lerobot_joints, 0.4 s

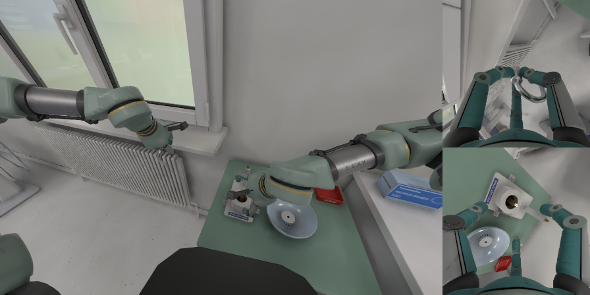R joints 105 24 -107 137 -146 86 -80, 421 -22 181, 46 24 -86, 89 -13 44, 95, tips 0 -61 147, 46 26 147, -46 27 147. L joints 133 56 -124 130 -127 85 -77, 487 288 280, 53 8 -85, -48 -79 -38, 14, tips 0 15 147, 13 -7 146, -13 -7 146. Torso joints 381. Base. Camera 110 18 608, 77 15 -62, 19 -98 0
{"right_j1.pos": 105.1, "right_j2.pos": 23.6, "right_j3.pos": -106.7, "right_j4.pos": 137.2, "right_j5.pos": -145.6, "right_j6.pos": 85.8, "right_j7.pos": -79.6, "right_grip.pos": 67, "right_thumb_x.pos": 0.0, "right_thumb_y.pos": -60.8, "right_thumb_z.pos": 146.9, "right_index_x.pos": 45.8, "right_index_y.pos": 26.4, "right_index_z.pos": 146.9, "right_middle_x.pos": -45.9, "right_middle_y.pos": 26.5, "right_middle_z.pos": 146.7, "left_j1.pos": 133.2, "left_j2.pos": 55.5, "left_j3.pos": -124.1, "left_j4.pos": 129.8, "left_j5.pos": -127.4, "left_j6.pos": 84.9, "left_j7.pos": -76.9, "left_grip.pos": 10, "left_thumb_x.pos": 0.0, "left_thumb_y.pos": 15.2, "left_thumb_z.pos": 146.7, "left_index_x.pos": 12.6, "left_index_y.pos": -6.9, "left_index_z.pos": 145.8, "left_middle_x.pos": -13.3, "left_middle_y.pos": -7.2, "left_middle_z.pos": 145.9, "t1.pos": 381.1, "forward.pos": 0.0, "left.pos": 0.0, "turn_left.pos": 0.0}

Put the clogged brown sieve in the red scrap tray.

{"right_j1.pos": 104.5, "right_j2.pos": 23.1, "right_j3.pos": -106.4, "right_j4.pos": 133.5, "right_j5.pos": -140.6, "right_j6.pos": 84.1, "right_j7.pos": -82.9, "right_grip.pos": 48, "right_thumb_x.pos": 0.0, "right_thumb_y.pos": -45.8, "right_thumb_z.pos": 146.9, "right_index_x.pos": 33.7, "right_index_y.pos": 19.3, "right_index_z.pos": 146.9, "right_middle_x.pos": -32.7, "right_middle_y.pos": 18.7, "right_middle_z.pos": 146.7, "left_j1.pos": 133.2, "left_j2.pos": 55.6, "left_j3.pos": -124.1, "left_j4.pos": 129.8, "left_j5.pos": -127.4, "left_j6.pos": 84.9, "left_j7.pos": -77.0, "left_grip.pos": 0, "left_thumb_x.pos": -2.0, "left_thumb_y.pos": -6.1, "left_thumb_z.pos": 135.4, "left_index_x.pos": -4.5, "left_index_y.pos": 5.8, "left_index_z.pos": 134.8, "left_middle_x.pos": 8.4, "left_middle_y.pos": 8.8, "left_middle_z.pos": 129.9, "t1.pos": 381.1, "forward.pos": -0.1, "left.pos": 0.1, "turn_left.pos": 0.0}
